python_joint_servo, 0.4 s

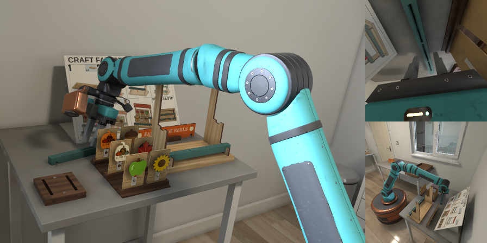R joints -33 30 76 21 75 -96, 759 543 48, -19 29 -94, -84 -54 0, 36. Camera -310 552 518, 91 -25 -33, -22 -97 13
arm.servo_j([-0.574, 0.527, 1.323, 0.364, 1.305, -1.667])
arm.gripper.move(0.036)

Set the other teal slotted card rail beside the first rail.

arm.servo_j([-0.574, 0.530, 1.346, 0.364, 1.274, -1.677])
